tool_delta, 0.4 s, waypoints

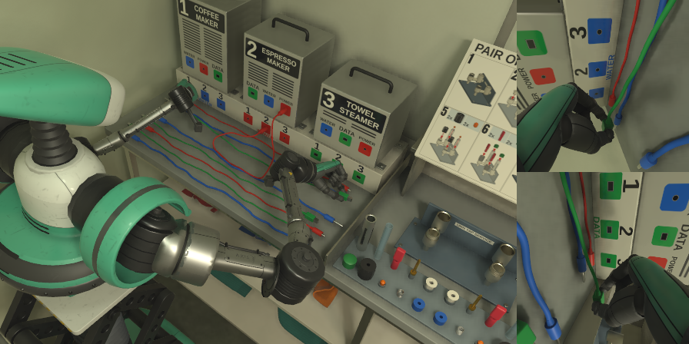R 266 930 851, 69 64 -32, 42 0 91, 3, tips 15 34 124, 16 59 126, 6 44 65, -9 41 58, -21 40 52. L -241 931 1252, -60 64 47, -62 0 -79, 2, tips 15 -34 125, 16 -59 126, 7 -44 66, -10 -40 58, -21 -40 53. Base. Camera 983, 3 71 71, 100 -4 0

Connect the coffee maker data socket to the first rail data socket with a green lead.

R498500498500500500497t503509498i501491497m500501498r499501499l500501499 L498499499500500500498t502491497i500510497m500499497r499498498l500498498 B500500500
